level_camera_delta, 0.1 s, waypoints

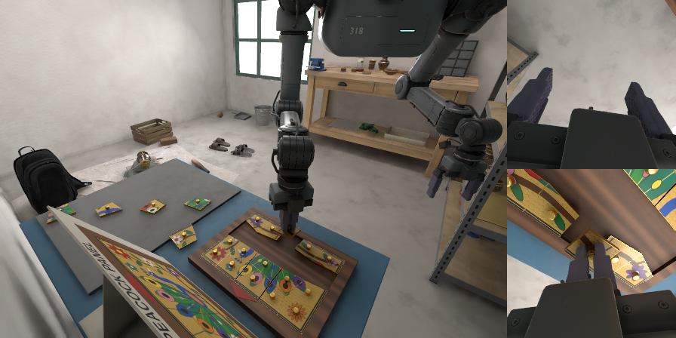R 88 431 466, 0 100 1, -98 0 -20, 11. L 620 444 621, 0 100 0, -99 0 14, 94. Base. Camera 496, 0 49 87, 100 0 0

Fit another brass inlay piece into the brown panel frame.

R507507494499492500489 L500500500 B500500500
